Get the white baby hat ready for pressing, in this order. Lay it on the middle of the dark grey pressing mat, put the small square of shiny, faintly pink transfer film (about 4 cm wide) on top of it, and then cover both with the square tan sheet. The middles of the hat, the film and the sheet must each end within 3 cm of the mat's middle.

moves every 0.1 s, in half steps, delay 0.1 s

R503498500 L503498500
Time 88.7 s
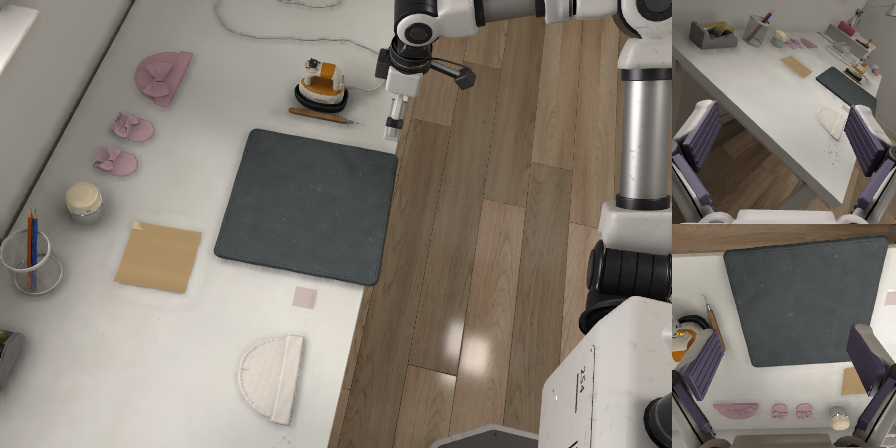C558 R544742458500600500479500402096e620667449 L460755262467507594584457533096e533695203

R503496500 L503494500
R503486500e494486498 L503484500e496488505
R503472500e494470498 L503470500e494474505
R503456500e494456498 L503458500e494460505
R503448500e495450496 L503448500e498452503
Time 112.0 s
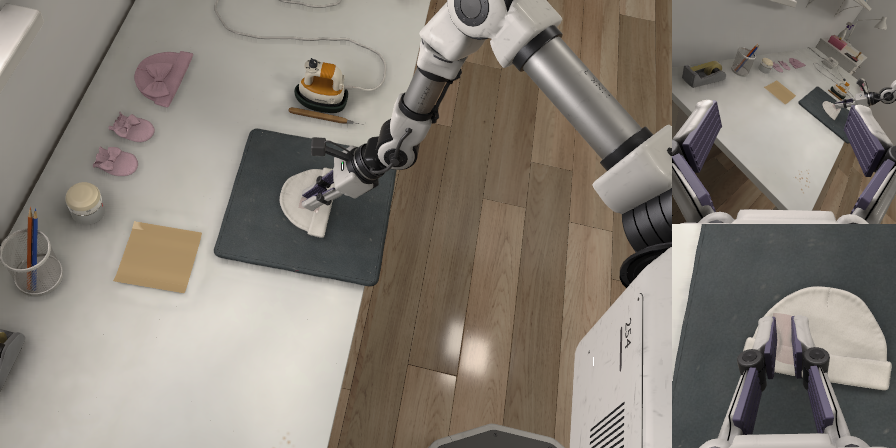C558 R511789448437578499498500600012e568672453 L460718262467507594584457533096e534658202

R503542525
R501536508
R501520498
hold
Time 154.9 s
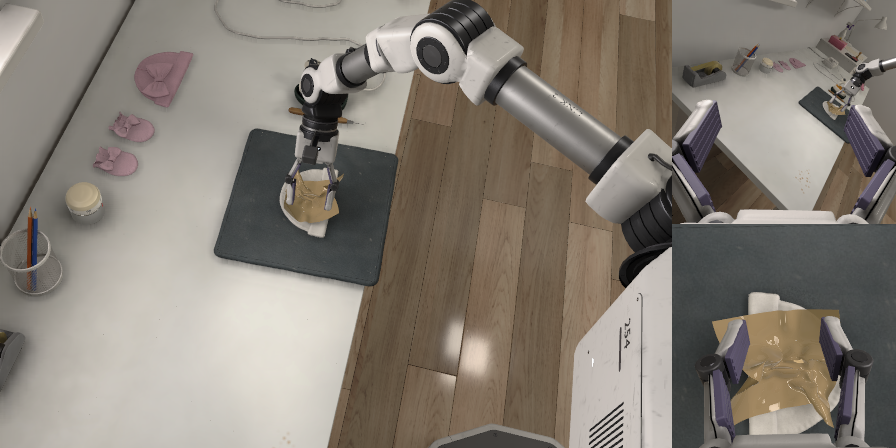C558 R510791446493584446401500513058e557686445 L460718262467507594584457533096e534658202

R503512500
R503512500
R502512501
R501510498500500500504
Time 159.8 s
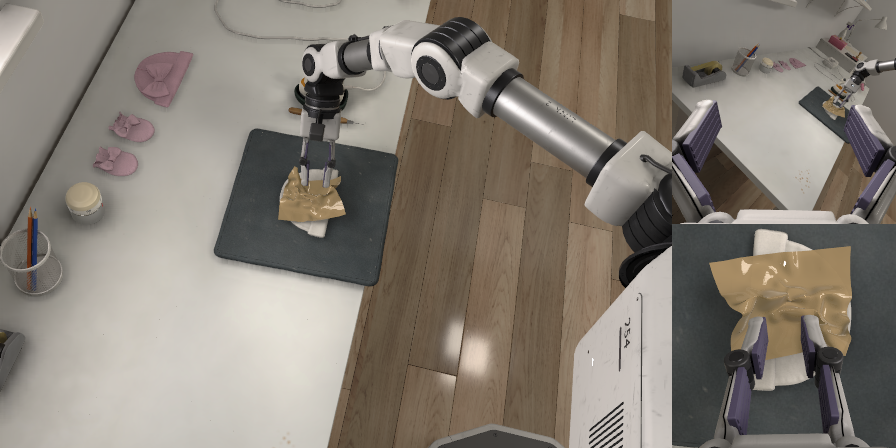C558 R512793460497584445400500506032e559698448 L460718262467507594584457533096e534658202

R501510498
R501508498500500500508
R504508498
R503508500499500502509
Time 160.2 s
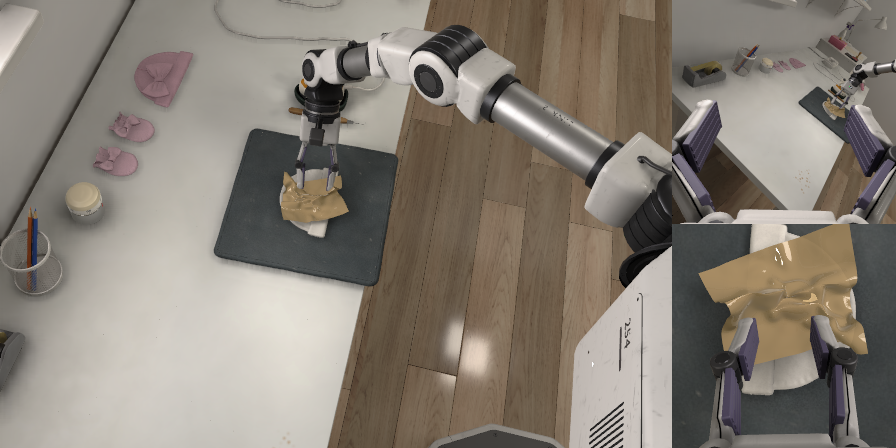C558 R512796460497584446400500506047e558701447 L460718262467507594584457533096e534658202

R502508497
R502506497502500501508
R502506497
R502504497500500500509
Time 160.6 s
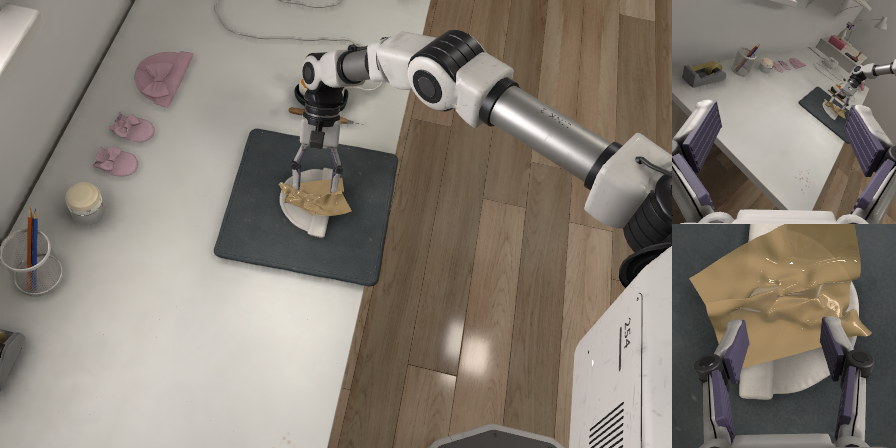C558 R512798460497584445400500506063e558702447 L460718262467507594584457533096e534658202

R502504497
R502504497500500500506
R502504497
R502504497
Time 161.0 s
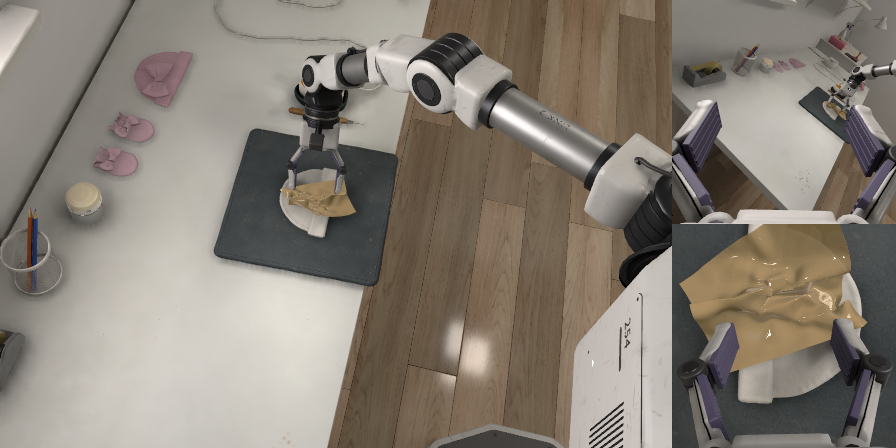C558 R512799460497584445400500506077e558704447 L460718262467507594584457533096e534658202

R502502497
hold
hold
hold
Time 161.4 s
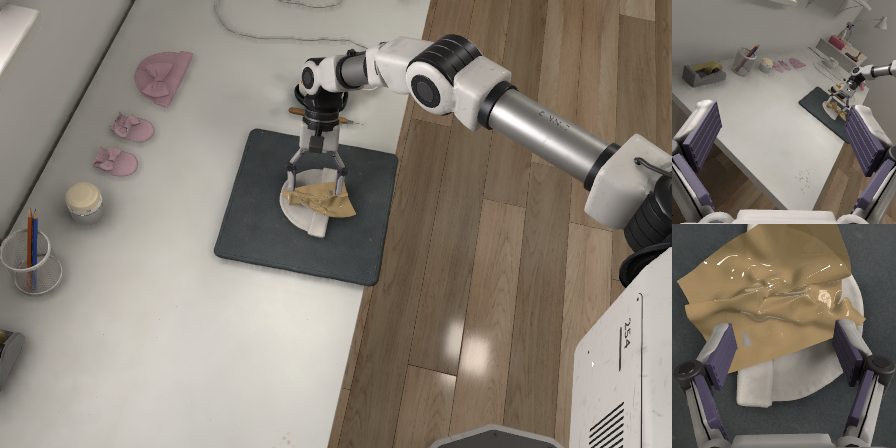C558 R512800459497584445400500506078e558704446 L460718262467507594584457533096e534658202

R503494500
R503490500
R503484502
R503478502
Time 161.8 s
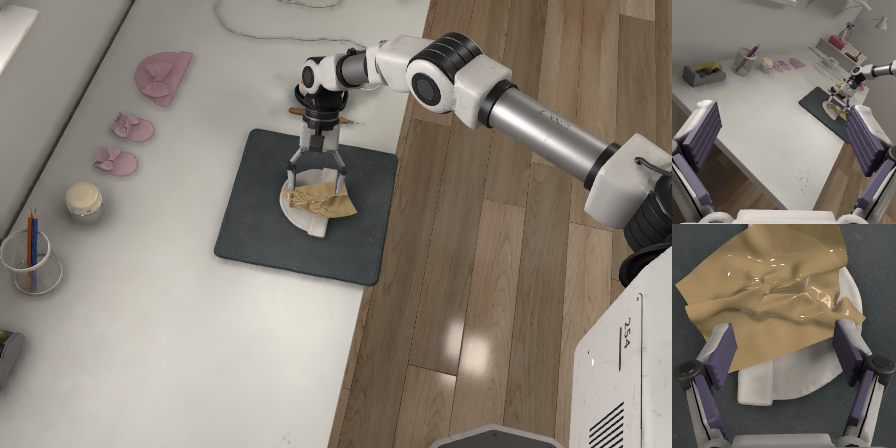C558 R512799459497584446400500506078e558703447 L460718262467507594584457533096e534658202

R503470502
R503466502
R503458502
R504454505
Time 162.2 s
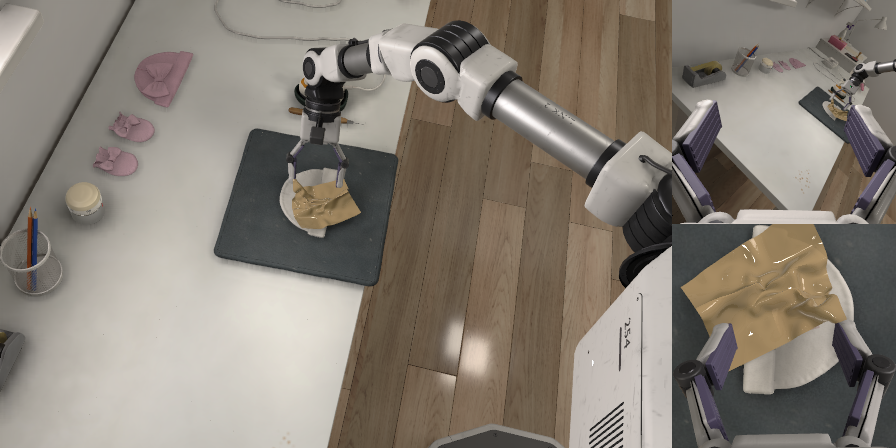C558 R512794460497584446400500506078e559698448 L460718262467507594584457533096e534658202

R505448506
R505444506
R505446506
R504452505
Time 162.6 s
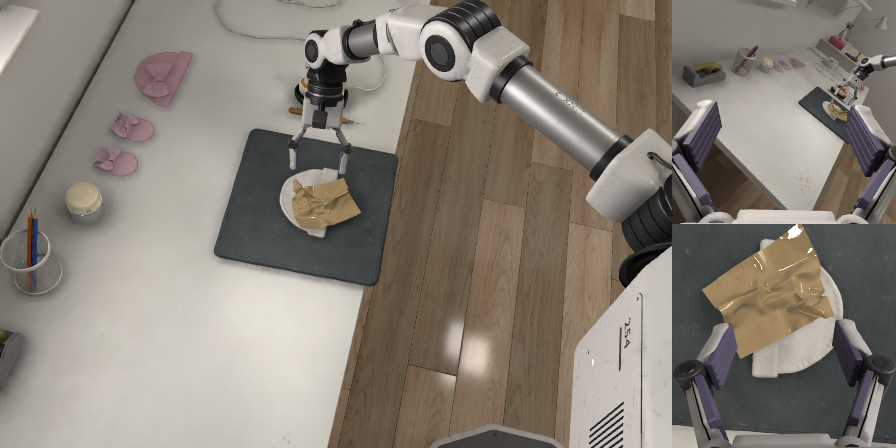C558 R513784461497584446400500506078e561690450 L460718262467507594584457533096e534658202

R503470502
R503486500
R503498500
hold
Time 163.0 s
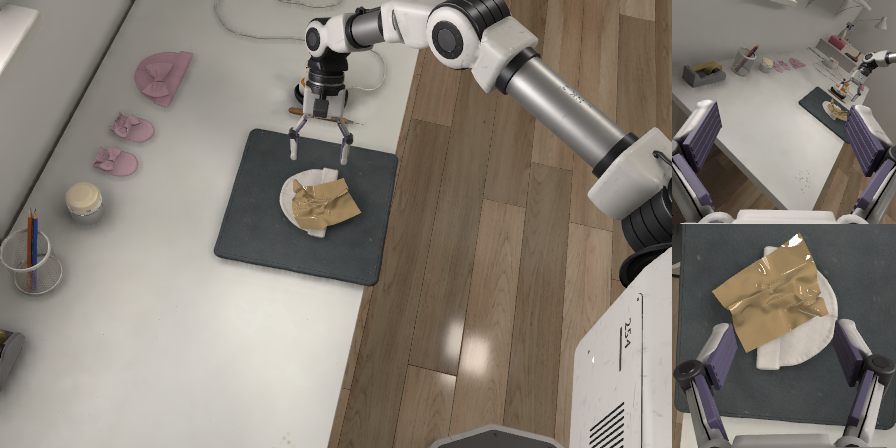C558 R513779462497584446400500506078e562685451 L460718262467507594584457533096e534658202

hold
R510498477504486501468
R516498457510472503500
R519498442513464503500
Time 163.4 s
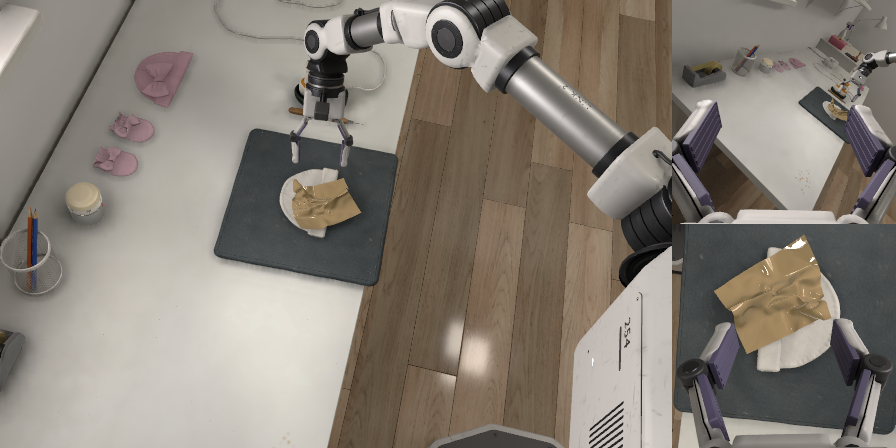C558 R514779460500585447400500500067e562684450 L460718262467507594584457533096e534658202

R519502442514464501500
R518514446514464501500
R517528455512466501500
R511536468507478500500
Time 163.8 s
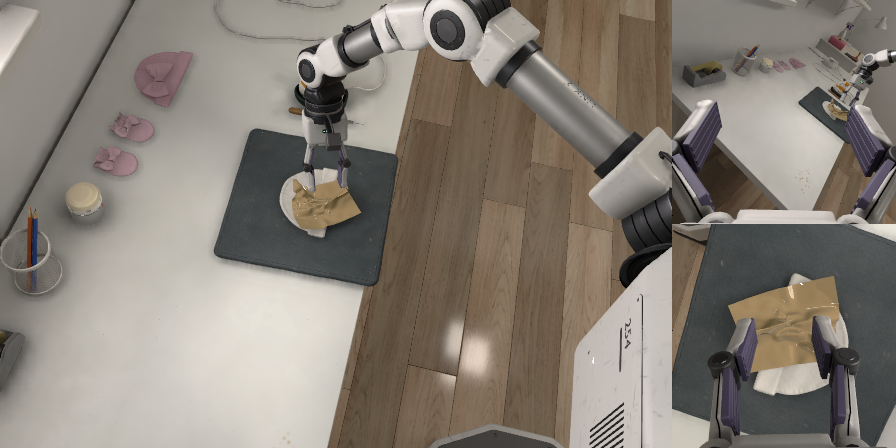C558 R517781449510590457403499476046e559675446 L460718262467507594584457533096e534658202

R507536480
R503530492500498500503
R504526498500500500507
R503522500
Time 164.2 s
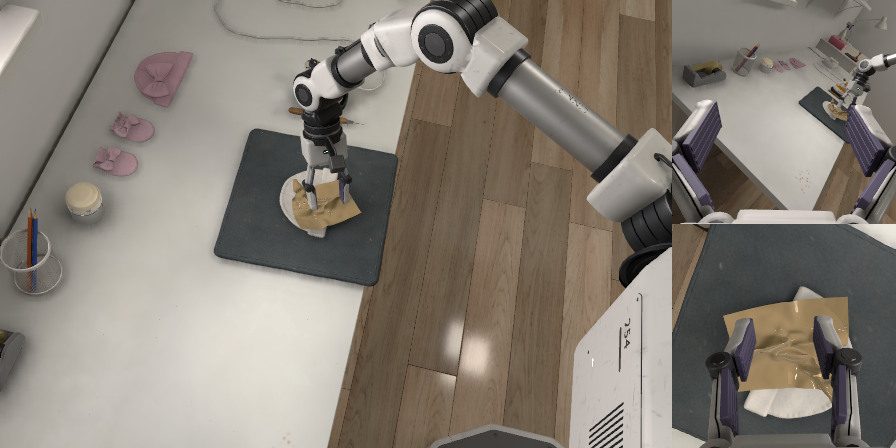C558 R518788445513590459405500469051e555678442 L460718262467507594584457533096e534658202

R503522500500500500504
R503522500
R503522500502500501505
R503520500
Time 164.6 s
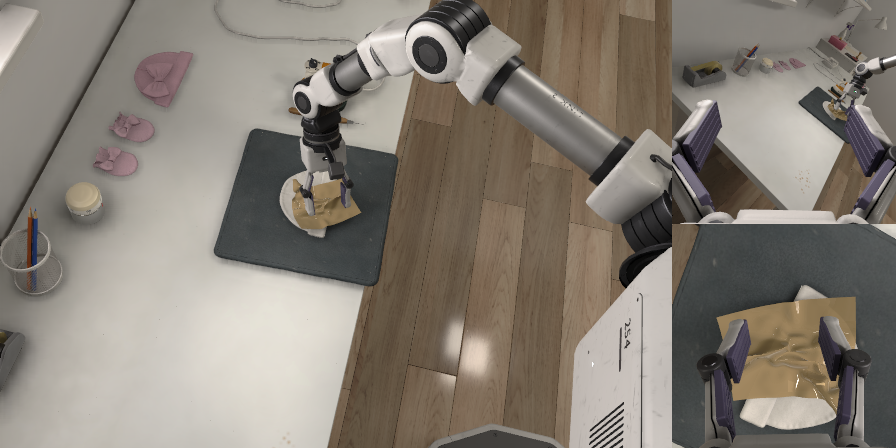C558 R518793445514590459405500469059e554682442 L460718262467507594584457533096e534658202

R503518500500502500505
R503516500
R503514500500500500500
R500510500
